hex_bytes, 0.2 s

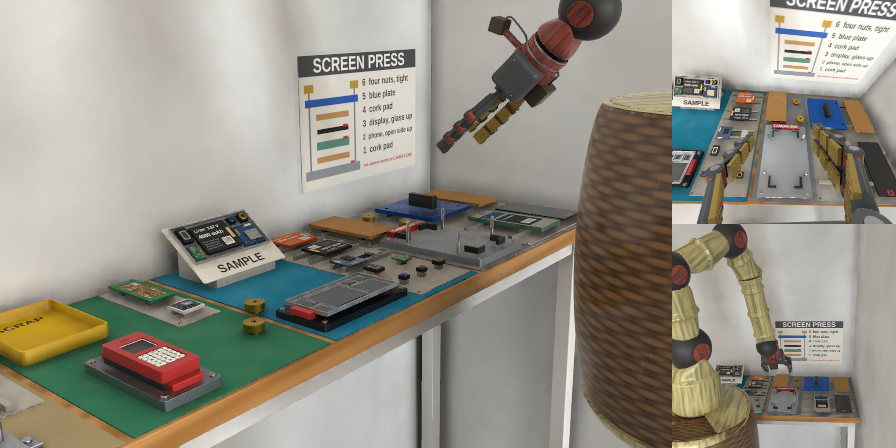R 199 172 1210, -52 68 52, 62 -11 78, 90. Base. Camera 366, -1 25 97, 100 2 0

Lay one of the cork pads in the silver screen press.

9647E2A457FE7BC80A50A800800800
